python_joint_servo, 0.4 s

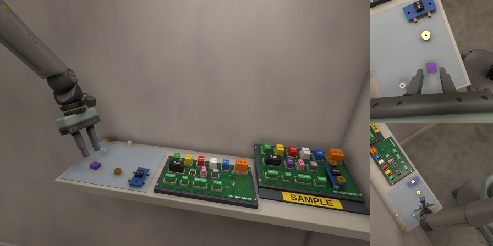R joints -35 26 -10 114 -25 42 109, 484 139 60, 16 -32 -93, -90 -44 0, 33. Torso joints 509. Base. Camera 323 -486 401, 61 70 -37, 77 -63 6
arm.servo_j([-0.619, 0.461, -0.172, 1.996, -0.436, 0.741, 1.909])
arm.gripper.move(0.033)
torso.move(0.509)
base.move(0.000, 0.000, 0.000)

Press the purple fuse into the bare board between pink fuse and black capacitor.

arm.servo_j([-0.626, 0.514, -0.181, 2.007, -0.450, 0.678, 1.933])
